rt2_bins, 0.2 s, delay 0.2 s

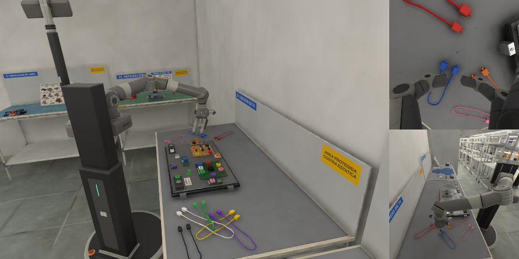R 573 -421 63, -6 0 -100, -100 3 6, 25, tips 0 -25 158, 30 124 157, 0 23 160, -30 124 157. Base. Camera -1065 -987 739, 87 34 -36, 34 -94 -6

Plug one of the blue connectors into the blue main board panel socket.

0 134 128 120 128 128 106 213 128 128 128 128 128 128 128 128 128 128 128 128 128 128 128
